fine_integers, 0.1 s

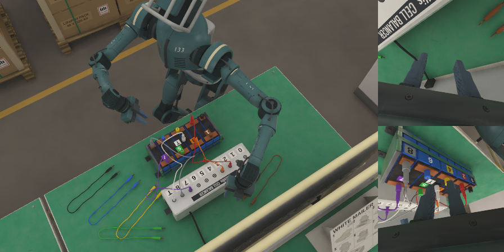R 424 91 214, -31 46 -83, -84 -54 1, 20. L 448 610 158, 29 -11 -95, -42 88 -23, 44. Base. Camera 855 791 1617, -33 -33 -88, -64 77 -4
42432,9075,21410,-24338,13292,7533,2038,44825,61007,15769,-6737,27934,-2616,4439,0,0,0

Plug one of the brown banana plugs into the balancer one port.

42385,9105,21422,-24342,13296,7502,2038,44796,61024,15782,-6728,27914,-2637,4439,-3867,1067,304
